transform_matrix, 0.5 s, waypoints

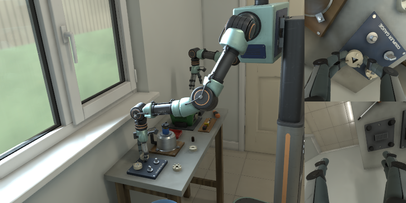R 598 -368 164, 0 0 -100, 0 100 0, 126, tips 0 -75 146, 12 74 147, -12 74 147. L 469 469 48, 1 1 -100, -76 65 0, 32, tips 0 24 144, 12 -25 146, -12 -25 146. Base. Camera -321 1400 745, 57 -75 -33, -81 -57 -10
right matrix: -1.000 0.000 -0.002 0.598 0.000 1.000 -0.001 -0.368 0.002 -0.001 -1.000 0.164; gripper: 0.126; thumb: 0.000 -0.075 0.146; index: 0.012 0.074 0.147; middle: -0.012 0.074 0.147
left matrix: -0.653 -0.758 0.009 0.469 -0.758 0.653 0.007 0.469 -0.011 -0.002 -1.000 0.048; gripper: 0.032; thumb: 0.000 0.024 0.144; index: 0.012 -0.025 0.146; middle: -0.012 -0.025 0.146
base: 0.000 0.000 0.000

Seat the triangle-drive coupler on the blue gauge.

right matrix: -1.000 0.000 -0.001 0.598 0.000 1.000 -0.001 -0.367 0.001 -0.001 -1.000 0.164
left matrix: -0.652 -0.758 0.006 0.469 -0.758 0.652 0.006 0.468 -0.008 -0.001 -1.000 0.031; gripper: 0.018; thumb: 0.000 -0.004 0.132; index: 0.012 -0.001 0.138; middle: -0.012 -0.001 0.137
